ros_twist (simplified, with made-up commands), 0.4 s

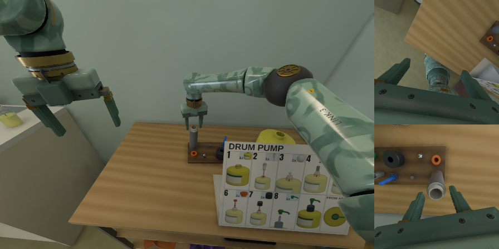R 614 -197 164, -1 -2 -100, 9 100 -2, 54. L 458 129 362, 0 0 -100, 0 -100 0, 110. Base. Camera 165 -25 546, 76 -23 -61, -29 -96 0

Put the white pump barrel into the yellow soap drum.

right_twist: {linear: {x: 0.000, y: -0.002, z: -0.004}, angular: {x: 0.00, y: 0.00, z: 0.00}}
right_gripper: {position: 0.024}
left_twist: {linear: {x: 0.000, y: 0.000, z: 0.000}, angular: {x: 0.00, y: 0.00, z: 0.00}}
left_gripper: {position: 0.110}
cmd_vel: {linear: {x: 0.000, y: 0.000}, angular: {z: 0.000}}
